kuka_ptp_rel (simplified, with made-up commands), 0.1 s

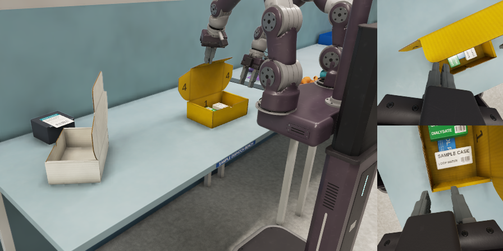R joints -3 2 48 94 30 36 -113, 411 -106 150, 6 29 -95, 100 2 7, 40. L joints -11 9 3 116 6 31 -26, 458 101 280, 35 -12 -93, -53 -84 -9, 6. Torso joints 700. Base. Camera -487 1075 601, 67 -62 -42, -67 -74 3

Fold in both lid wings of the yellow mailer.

R: PTP_REL {A1 1.17, A2 1.56, A3 -1.94, A4 -2.44, A5 -1.94, A6 2.16, A7 0.74}
L: PTP_REL {A1 3.27, A2 1.81, A3 0.40, A4 -1.95, A5 3.54, A6 1.79, A7 -13.40}
L: GRIP(17.6)
